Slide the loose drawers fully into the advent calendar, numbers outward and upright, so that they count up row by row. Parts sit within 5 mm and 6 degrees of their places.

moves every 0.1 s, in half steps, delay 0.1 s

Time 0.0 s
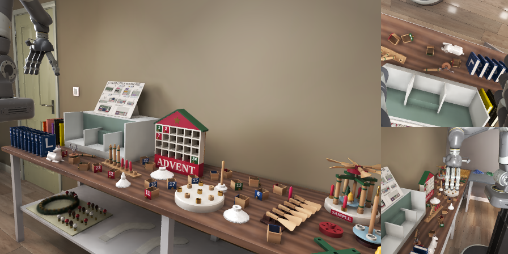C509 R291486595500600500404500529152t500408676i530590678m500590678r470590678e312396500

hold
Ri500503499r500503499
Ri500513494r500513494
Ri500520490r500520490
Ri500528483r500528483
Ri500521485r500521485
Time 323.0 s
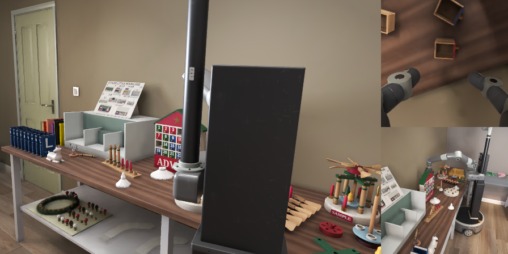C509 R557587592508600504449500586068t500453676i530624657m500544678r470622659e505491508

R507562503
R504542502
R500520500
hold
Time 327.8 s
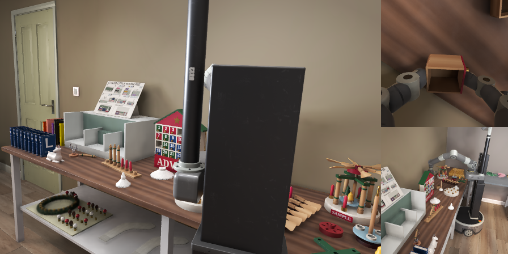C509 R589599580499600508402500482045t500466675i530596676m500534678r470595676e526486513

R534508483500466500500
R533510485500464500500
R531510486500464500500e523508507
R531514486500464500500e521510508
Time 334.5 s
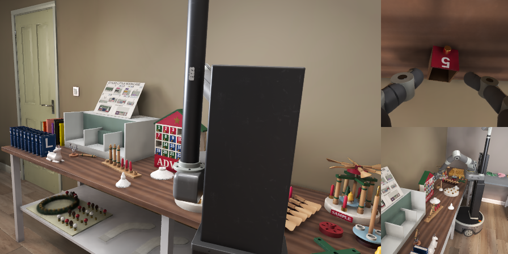C509 R600614569532582548417500556053t500460675i530622660m500536677r470621660e511489510

R504516507500500500500t500503500i500503498m500496500r500503497
Rt500498501i500503497m500507502r500505496
Rt500495502m500511503
R500500500t500502501m500499501r500503497
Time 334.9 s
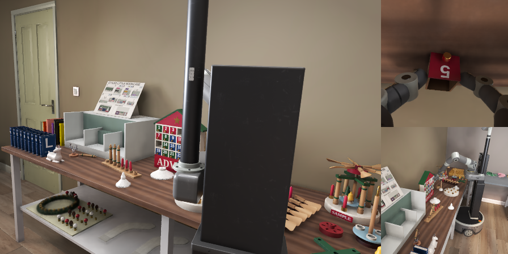C509 R600616570532582548417500556051t500462676i530624658m500536678r470624658e511491511

Rt500511500m500488500
Rt500512500
Rt500512500m500489500
Rt500509497i500498502m500483494r500497502
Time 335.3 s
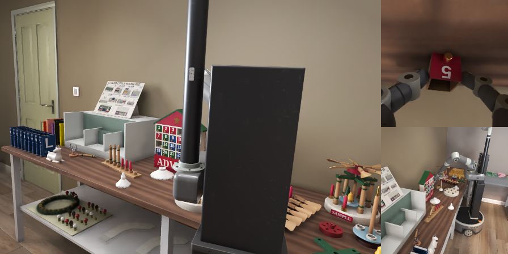C509 R600616570532582548417500556040t500468677i530624657m500531680r470624657e511491511

Rt500520492i500493506m500465485r500493506
Rt500529487m500453475r500492506
Ri500492506m500456478r500492506
Rt500532487i500492506m500455478r500492506
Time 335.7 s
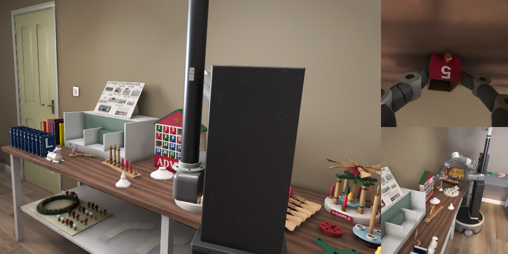C509 R600616570532582548417500556037t500468676i530618662m500528678r470617663e511491511

Ri500492506r500492505
Ri500492505r500492505
Ri500492505r500492505
Ri500492505r500492505e519482500
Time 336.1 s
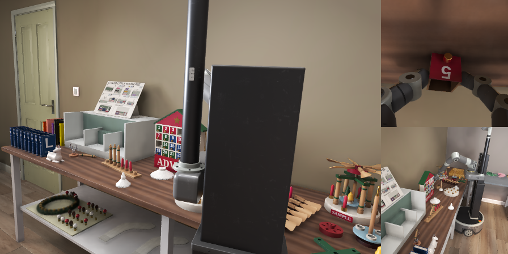C509 R600616570532582548417500556037t500468676i530608669m500528678r470608669e511491511

Ri500492505r500492504e538464500
Ri500493503r500491504e547458499
Re548462498
Re547466497
